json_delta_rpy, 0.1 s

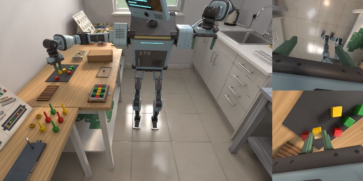R 299 -723 67, -2 0 -100, -87 49 2, 24. L 332 320 299, 0 0 -100, 0 -100 0, 110. Base. Camera 1331 -51 675, -80 -5 -60, -6 100 1

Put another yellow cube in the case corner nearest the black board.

{"right": {"position": {"x": 8.6, "y": 18.5, "z": 7.2}, "rotation": {"roll": 0.2, "pitch": 0.7, "yaw": 1.7}, "grip": 0.20}}
